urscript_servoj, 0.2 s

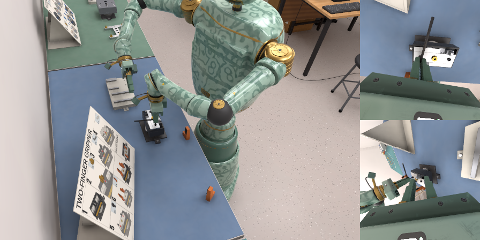R joints 67 76 -92 115 -60 31 12, 409 -220 141, 28 77 -57, -19 -53 -82, 24. L joints 79 8 -91 91 108 -106 -91, 414 -21 113, 0 1 -100, -47 -88 -1, 4. Torso joints 397. Base. Camera 948 716 1040, -47 -52 -71, -78 62 7
servoj([1.1754, 1.3308, -1.6092, 2.0082, -1.0401, 0.5332, 0.2050]) # right
rq_move(200) # right
servoj([1.3780, 0.1464, -1.5833, 1.5801, 1.8921, -1.8567, -1.5966]) # left
rq_move(245) # left
set_torso([0.397])
set_base([0.000, 0.000, 0.0000])

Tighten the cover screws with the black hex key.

servoj([1.3739, 0.1463, -1.5789, 1.5792, 1.8897, -1.8608, -1.6353]) # left
rq_move(254) # left
